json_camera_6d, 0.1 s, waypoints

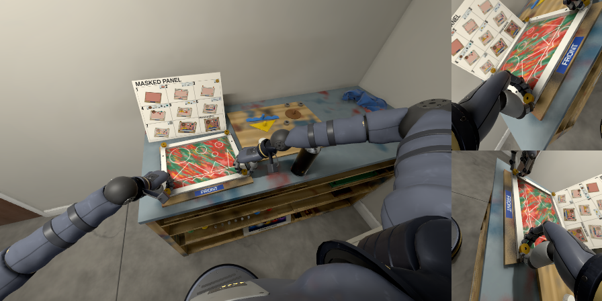R 81 88 691, 1 66 75, -97 -17 16, 19, tips 15 30 124, 23 64 125, 7 64 125, -10 40 61, -21 40 55. L -226 157 630, 0 66 75, -24 73 -64, 18, tips 16 -31 124, 24 -63 125, 6 -64 125, -10 -41 61, -21 -40 55. Base. Head -17 49. Camera 1498, 0 -66 -75
{"right": {"position": [0.081, 0.088, 0.691], "rotation": [-0.236, 0.734, -0.637, -0.972, -0.171, 0.163], "gripper": 0.019, "thumb": [0.015, 0.030, 0.124], "index": [0.023, 0.064, 0.125], "middle": [0.007, 0.064, 0.125], "ring": [-0.010, 0.040, 0.061], "little": [-0.021, 0.040, 0.055]}, "left": {"position": [-0.226, 0.157, 0.630], "rotation": [0.970, 0.184, -0.161, -0.244, 0.730, -0.639], "gripper": 0.018, "thumb": [0.016, -0.031, 0.124], "index": [0.024, -0.063, 0.125], "middle": [0.006, -0.064, 0.125], "ring": [-0.010, -0.041, 0.061], "little": [-0.021, -0.040, 0.055]}, "base": [0.000, 0.000, 0.000], "head": [-0.296, 0.855]}

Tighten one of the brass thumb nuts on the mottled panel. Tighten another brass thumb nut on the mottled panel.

{"right": {"position": [0.079, 0.088, 0.691], "rotation": [-0.503, 0.651, -0.569, -0.864, -0.376, 0.335], "gripper": 0.004, "thumb": [0.016, 0.046, 0.119], "index": [0.022, 0.058, 0.123], "middle": [0.006, 0.056, 0.122], "ring": [-0.010, 0.041, 0.058], "little": [-0.021, 0.040, 0.053]}, "left": {"position": [-0.227, 0.157, 0.630], "rotation": [0.862, 0.383, -0.332, -0.506, 0.648, -0.569], "gripper": 0.004, "thumb": [0.016, -0.045, 0.119], "index": [0.023, -0.056, 0.123], "middle": [0.006, -0.057, 0.122], "ring": [-0.010, -0.041, 0.058], "little": [-0.021, -0.040, 0.053]}, "base": [0.000, 0.000, 0.000], "head": [-0.298, 0.855]}
